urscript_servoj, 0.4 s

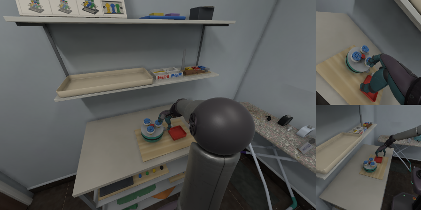R joints 26 12 4 108 37 36 -64, 511 -106 213, -1 0 -100, 97 25 -1, 64, tips 15 9 124, 23 87 126, 6 88 125, -10 40 66, -21 39 59. Torso joints 697. Base. Camera 24 122 741, 77 -29 -57, -35 -94 0
servoj([0.4614, 0.2071, 0.0621, 1.8835, 0.6476, 0.6230, -1.1118])
rq_move(85)
set_thumb([0.015, 0.009, 0.124])
set_index([0.023, 0.087, 0.126])
set_middle([0.006, 0.088, 0.125])
set_ring([-0.010, 0.040, 0.066])
set_little([-0.021, 0.039, 0.059])
set_torso([0.697])
set_base([0.000, 0.000, 0.0000])

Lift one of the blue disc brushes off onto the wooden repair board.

servoj([0.3168, 0.3631, 0.1445, 1.7273, 0.5931, 0.6112, -1.0786])
rq_move(75)
set_thumb([0.015, 0.005, 0.124])
set_index([0.023, 0.088, 0.126])
set_middle([0.006, 0.088, 0.124])
set_ring([-0.010, 0.040, 0.067])
set_little([-0.021, 0.039, 0.060])
